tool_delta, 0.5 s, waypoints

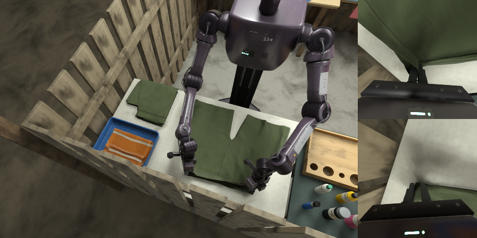R -72 1171 280, -12 93 -33, -18 31 93, 16. L 260 1183 177, -12 94 -32, 89 24 38, 2. Base. Camera 1211, -8 89 45, 100 9 0

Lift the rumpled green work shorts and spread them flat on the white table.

R502490464504503498510 L500500500500500500498
